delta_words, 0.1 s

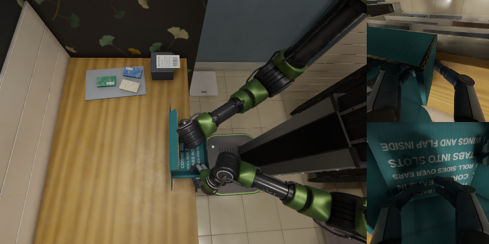R 49 791 179, -4 98 -21, 6 -21 -98, 25, tips 0 -21 145, 12 21 147, -12 21 146. L 103 793 42, -31 92 25, -4 25 -97, 21, tips 0 18 144, 12 -21 146, -12 -19 146. Base. Camera 1675, 6 94 33, 100 -7 0

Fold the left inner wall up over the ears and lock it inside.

R right 2 down 18 away 1 tipnear 1 open 24t500477505i500500500m500501500 L left 1 down 3 near 2 tipaway 1 close 15t500480491i500520493m500517494 B500500500
